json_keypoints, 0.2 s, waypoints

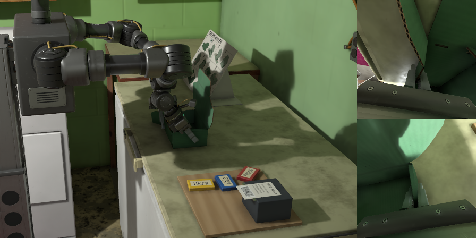R 582 -98 36, 59 -4 -80, -5 -100 1, 8. L 504 53 32, -1 -43 -90, 100 -5 2, 7. Base. Camera 43 -1754 870, 25 88 -40, 96 -27 1
{"right": {"points": [510.9, -93.3, 132.8, 583.0, -84.1, 36.3, 581.4, -112.5, 36.6]}, "left": {"points": [505.2, 104.7, 140.3, 517.8, 52.0, 32.3, 490.5, 53.4, 31.9]}, "base": [0.0, 0.0, 0.000]}

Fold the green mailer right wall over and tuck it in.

{"right": {"points": [510.7, -93.0, 129.0, 582.8, -84.8, 32.5, 581.5, -111.9, 33.0]}, "left": {"points": [506.9, 103.8, 139.8, 517.9, 51.1, 31.8, 493.7, 52.4, 31.5]}}
